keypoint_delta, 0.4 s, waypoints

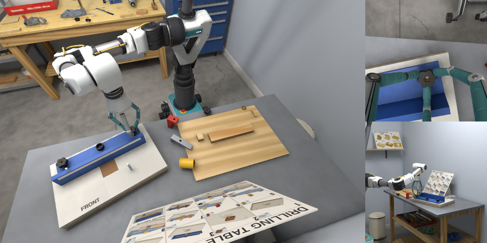R -225 582 405, 0 100 -1, 98 0 -18, 27, tips 0 -19 198, 20 9 199, -16 11 198. Base. Camera 654, -2 79 61, 100 2 0

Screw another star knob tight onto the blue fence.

R500500500482499520517499479t500540482i445478470m542464471 B500500500
